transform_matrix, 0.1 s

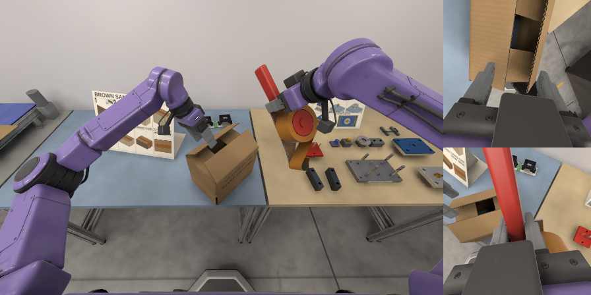R 535 -152 416, 60 33 -73, 59 -80 12, 26. L 520 57 286, -5 -41 -91, -67 -67 34, 69. Base. Head 0 49. Camera 129 0 692, 66 0 -75, 0 -100 0
right matrix: 0.541 0.586 0.603 0.535 0.500 -0.801 0.330 -0.152 0.676 0.123 -0.727 0.416; gripper: 0.026
left matrix: 0.744 -0.666 -0.053 0.520 -0.625 -0.666 -0.407 0.057 0.235 0.336 -0.912 0.286; gripper: 0.069
base: 0.000 0.000 0.000
head: 0.001 0.849

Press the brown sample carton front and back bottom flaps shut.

right matrix: 0.425 0.531 0.733 0.575 0.326 -0.846 0.423 -0.150 0.844 0.059 -0.533 0.443; gripper: 0.016
left matrix: 0.725 -0.687 0.044 0.513 -0.644 -0.700 -0.308 0.052 0.242 0.195 -0.950 0.281; gripper: 0.076
